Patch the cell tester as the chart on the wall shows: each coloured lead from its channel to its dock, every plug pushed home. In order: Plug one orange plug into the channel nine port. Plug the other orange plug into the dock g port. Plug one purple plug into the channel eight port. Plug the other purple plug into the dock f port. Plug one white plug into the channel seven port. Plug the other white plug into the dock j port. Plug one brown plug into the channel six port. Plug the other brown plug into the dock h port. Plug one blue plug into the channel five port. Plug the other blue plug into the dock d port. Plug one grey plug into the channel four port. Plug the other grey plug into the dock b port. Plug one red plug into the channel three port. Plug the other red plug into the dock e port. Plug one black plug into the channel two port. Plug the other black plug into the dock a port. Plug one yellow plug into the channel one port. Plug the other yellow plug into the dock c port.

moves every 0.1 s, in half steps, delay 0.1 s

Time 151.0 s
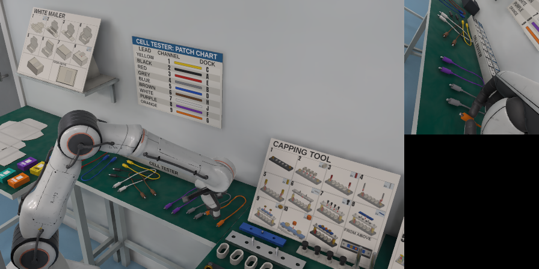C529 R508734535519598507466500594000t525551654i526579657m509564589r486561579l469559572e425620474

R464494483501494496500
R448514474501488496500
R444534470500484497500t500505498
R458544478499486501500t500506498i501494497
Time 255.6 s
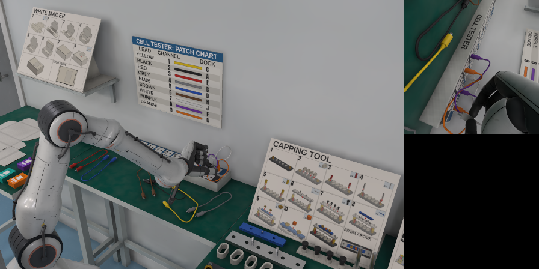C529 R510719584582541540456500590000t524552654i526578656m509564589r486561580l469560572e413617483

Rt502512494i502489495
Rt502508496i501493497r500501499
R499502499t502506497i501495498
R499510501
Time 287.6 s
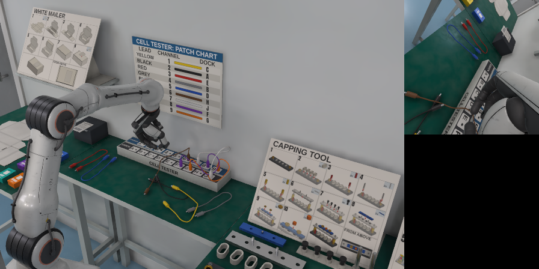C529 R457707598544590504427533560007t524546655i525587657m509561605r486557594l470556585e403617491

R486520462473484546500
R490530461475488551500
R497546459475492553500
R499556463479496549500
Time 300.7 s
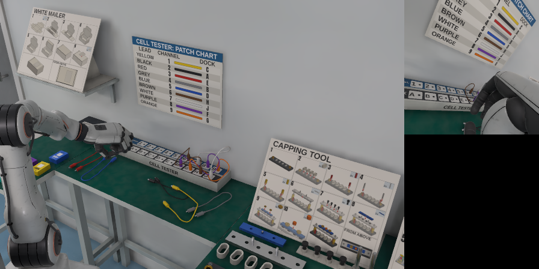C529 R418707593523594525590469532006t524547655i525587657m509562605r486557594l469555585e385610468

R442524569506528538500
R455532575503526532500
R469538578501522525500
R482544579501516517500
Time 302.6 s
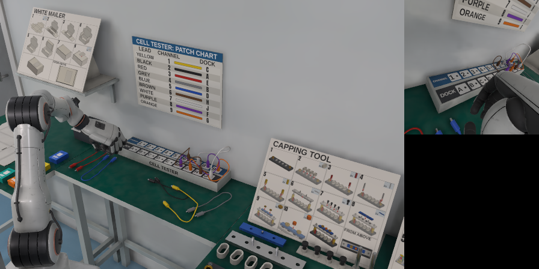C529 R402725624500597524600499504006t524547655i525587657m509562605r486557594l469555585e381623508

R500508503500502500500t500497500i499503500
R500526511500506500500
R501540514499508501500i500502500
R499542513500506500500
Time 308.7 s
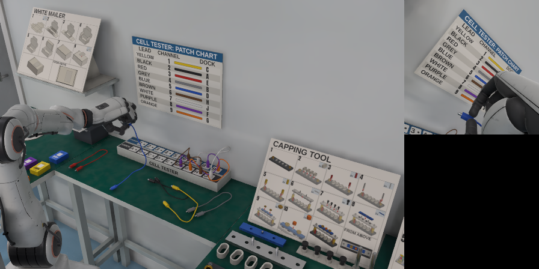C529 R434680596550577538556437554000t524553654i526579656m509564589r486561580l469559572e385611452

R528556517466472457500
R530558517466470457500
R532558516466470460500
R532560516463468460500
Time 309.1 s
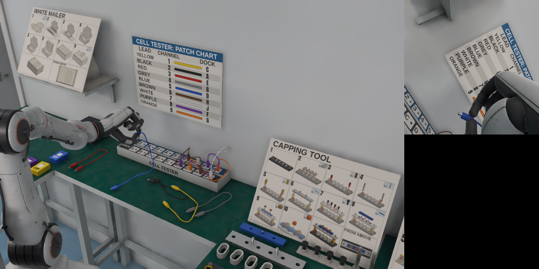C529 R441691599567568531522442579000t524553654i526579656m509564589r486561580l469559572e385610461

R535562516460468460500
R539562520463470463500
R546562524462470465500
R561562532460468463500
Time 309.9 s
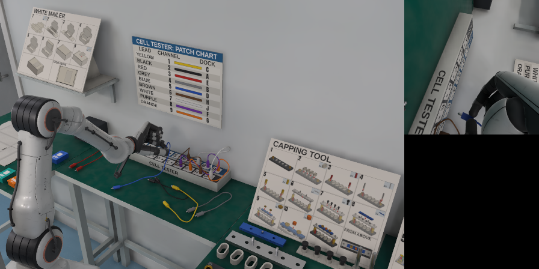C529 R466715613585542532466496594000t524553654i526579656m509564589r486561580l469559572e395614488

R551524531497500497500
R526512516
hold
R499500499
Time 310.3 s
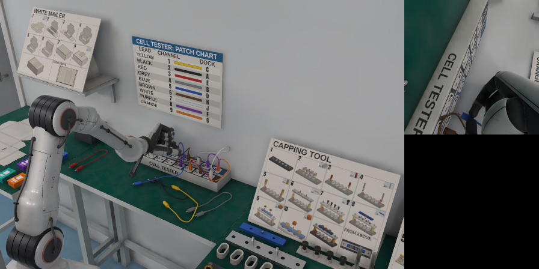C529 R475719619586541531466500594000t524553654i526579656m509564589r486561580l469559572e402619497

hold
hold
hold
hold
R499500499
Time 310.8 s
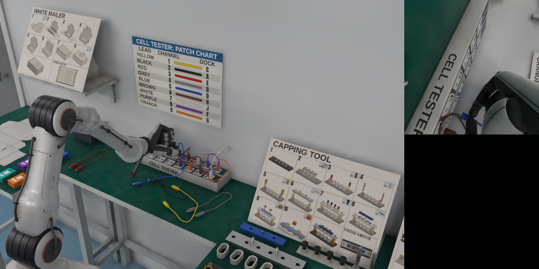C529 R475719619586541532465500594000t524553654i526579656m509564589r486561580l469559572e402619497

hold
hold
hold
R500508511
R501518523
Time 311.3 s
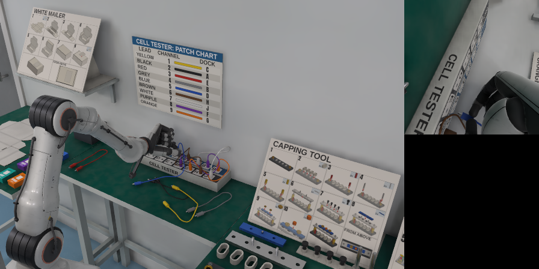C529 R475720619586541532465500594000t524553654i526579656m509564589r486561580l469559572e402619498

R502516518
R503506506
R504500501
R507500501
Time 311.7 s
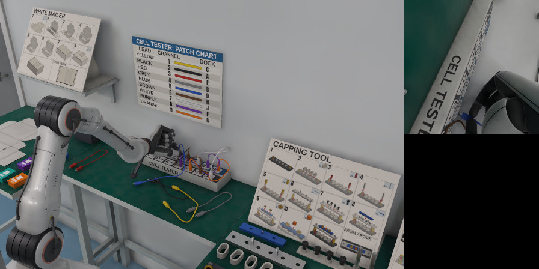C529 R476723623586541531466500594000t524553654i526579656m509564589r486561580l469559572e403621502

R507498501
R504498498
R501502499
R500506500
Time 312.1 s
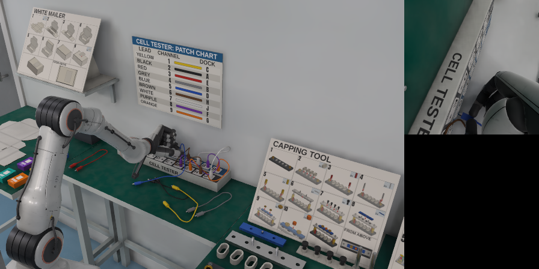C529 R477723623586541532465500594000t524553654i526579656m509564589r486561580l469559572e404622502

R499506499
R498506496
hold
hold
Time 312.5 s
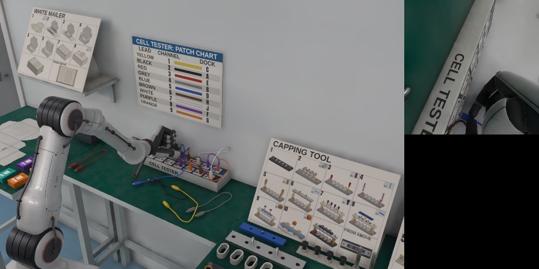C529 R477724623586541532465500594000t523553654i526579656m509564589r486561580l469559572e404622503

hold
R496504496t503515493i503486492
R491504495i503485492
R493506493t503516493
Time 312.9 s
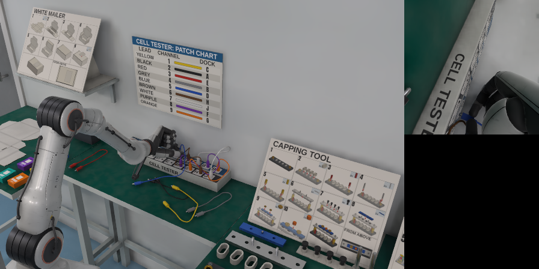C529 R477724623586541532465500594000t523553654i527579656m509564589r486561580l469559572e404622503

R497508494i502484491
R497514494
R497518494
R497520494
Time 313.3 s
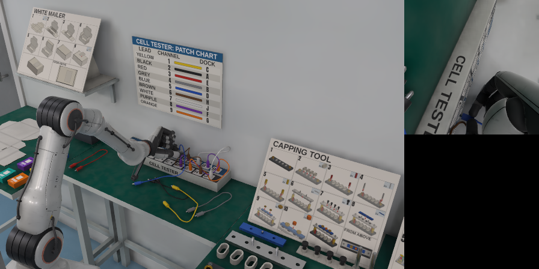C529 R476725623586540532465500594000t522554654i526579657m509564589r486561580l469559572e404622503

R497524494
R497522494
R497520494
hold
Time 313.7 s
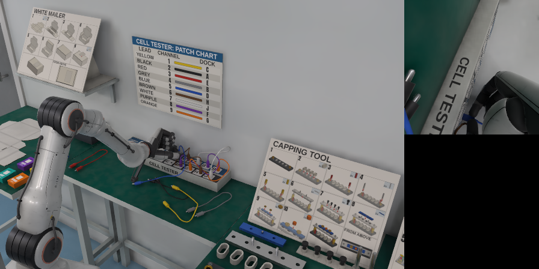C529 R476726623586540532465499594000t521554654i526579657m509564589r486561580l469559572e405623504

hold
Rt507515493
hold
Rt505511494i502488493
R498514496t502504498i501496498
R498508496t500499500i500501500
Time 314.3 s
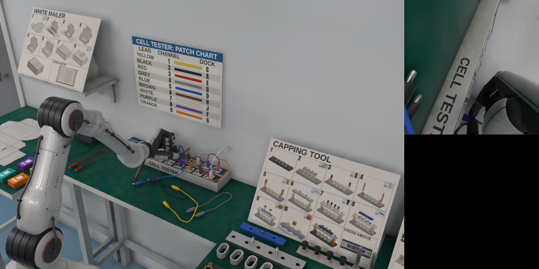C529 R476727623586540532465499594000t521553654i526579657m509564589r486561580l469559572e405623504

R500502497t500499500
R500494500t500498500i500502500
R497494497t500497500i500503500
R488494495500500500500t500494500i499506500m500499503r500499502l500499502
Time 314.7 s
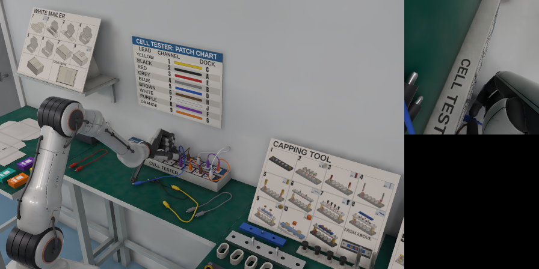C529 R475727623586541532465500594000t521551654i526581657m509564589r486561580l469559572e404623504

R465492484498500509500t502495501m500499508r500500505
R442488477495500520500t503498501m500497510r500498505l501497507
R432478470491506536500m500499510r500495506l501499504
R434476466488510546500m500500507r500497506l501498507
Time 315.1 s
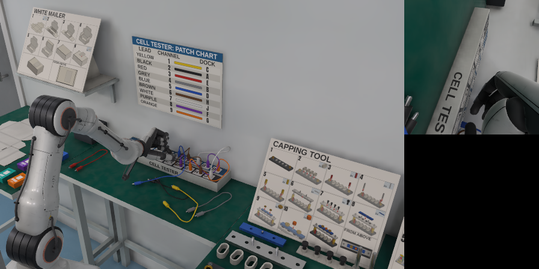C529 R466726619581550530466499594006t523547655i525587657m509561598r486559585l469557577e401620499

R444474470489510547500m500501505r500498505l501499506
R461480475492508541500l501498504
R478486482494506530500m500500502r500500503l500500502
R487492488498504520500l500500501
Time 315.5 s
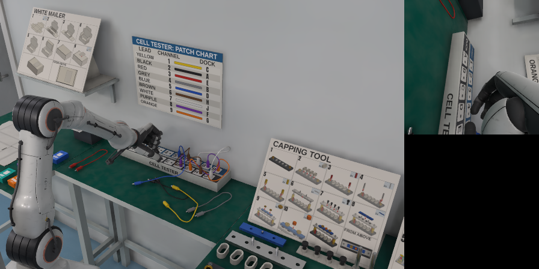C529 R455723612563575521473497596006t524547655i525587657m509561604r486556591l470555583e396615488

R488496492498502514500r500501502
R490492493498502514500
R494492489496504513500
R491492481494506521500
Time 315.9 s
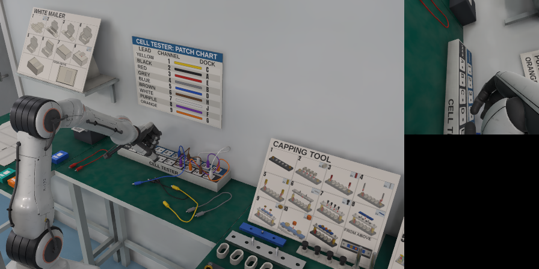C529 R452722611555582518475495597006t524547655i525587657m509561605r486557593l469555584e395614486

R485490475493510534500
R485486467492512547500
R484488461492512553500
R488490457492514555500
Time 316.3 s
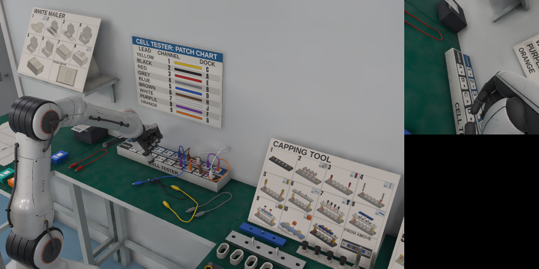C529 R448721604532594510483495598006t524547655i525587657m509561605r486557593l469555584e396613483

R492494452492516558500
R501502452494516557500
R505510450493516551500
R501518455492512539500
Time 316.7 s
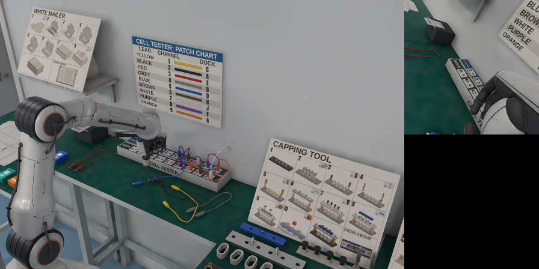C529 R444721594491600504497496600006t524547655i525587657m509561605r486557593l469555584e400614482

R494522462492508523500
R495516476495504512500
hold
hold
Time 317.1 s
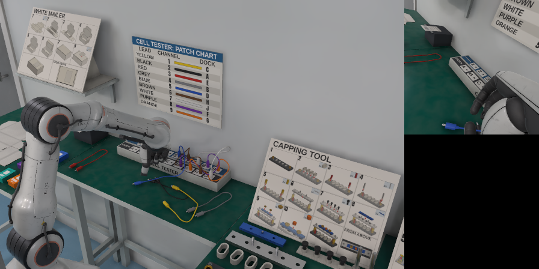C529 R443724587476597501503500600006t524547655i525587657m509561605r486557593l469555584e403614483

hold
R486520501500488500500t501498499i500501499
R472542501500478500500
R473550502500476500500
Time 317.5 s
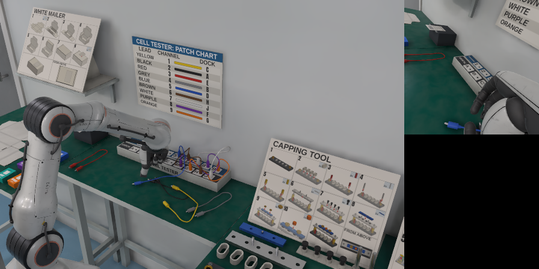C529 R441728587476597499497500600007t524546654i525588657m509561605r486557593l469555584e404615484

R482546502501478501500
R489542500501480501500
R493538499501484501500
R496534499500490500500
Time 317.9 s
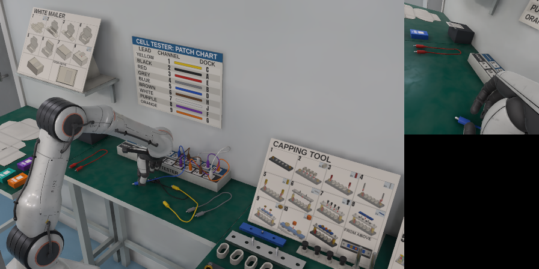C529 R437738588477597495480500598009t525545654i525588656m509561605r486557593l469555584e409618491

R499528499
R499514499
hold
Rt500500501i500500501
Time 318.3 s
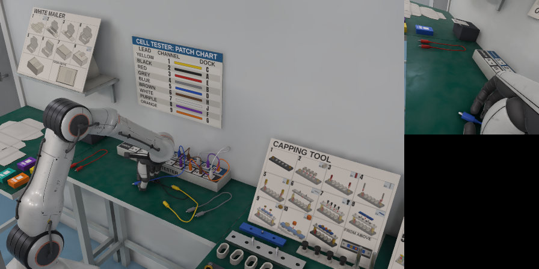C529 R437743588477597494477500597008t525545654i525588656m509561605r486557593l469555584e412620494

R500500497
Rt499503501i500498501
Rt499505500i500495500
hold
Rt500503500i500495500
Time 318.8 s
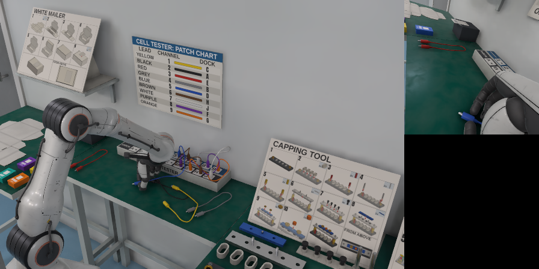C529 R437742588477597495478500597003t524549654i525585657m509561605r486557593l469555584e412620494

Ri500495500
Rt500502500
Rt500500499i500499499
Rt501504498i501495497m500501497r500501497l501501497
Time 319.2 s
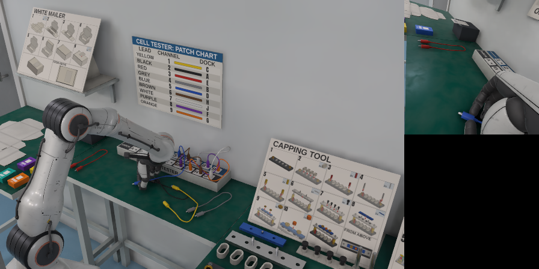C529 R437742588477597495478500597000t524550654i526581657m509561605r486557593l469555584e412620494

Rt501508496i502491495m500499495r500500496l501501496
Rt501509496m500500495r500500496
R499498499t501510496i501491496m500500495r500500496l501501496
R499494499t501506498i501494498m500500495r500500496
